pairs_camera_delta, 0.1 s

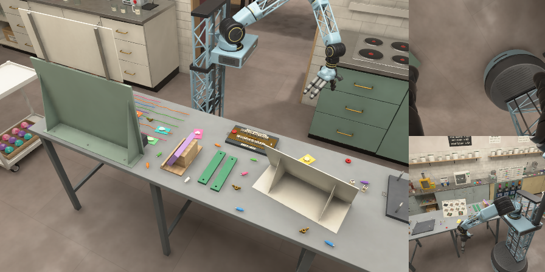R 750 -282 1936, -1 75 66, -88 31 -37, 152, tips 0 -92 176, 30 125 157, 0 90 178, -30 125 156. Base. Camera 1192, -1 -75 -66

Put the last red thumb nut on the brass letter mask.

position x=+0 y=+0 z=+0 rotation rx=+0.0 ry=+0.0 rz=+0.1 thumb thumb_x=+0 thumb_y=-1 thumb_z=+0 index index_x=+0 index_y=+0 index_z=+0 middle middle_x=+0 middle_y=+0 middle_z=+0 ring ring_x=+0 ring_y=+0 ring_z=+0 | base forward=+61 left=+0 turn_left=+0.0
